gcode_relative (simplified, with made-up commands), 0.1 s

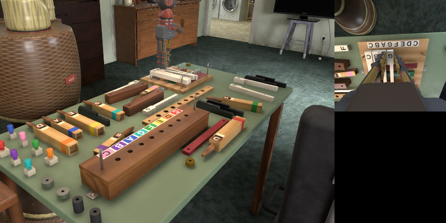R 475 344 70, 0 0 -100, 27 96 0, 28. Base. Camera 937 -888 468, -30 84 -44, 94 35 3

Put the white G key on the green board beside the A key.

G91 G1 X-1.8 Y-4.9 Z5.5 A0.1 B-0.1 C-5.1 S27.0
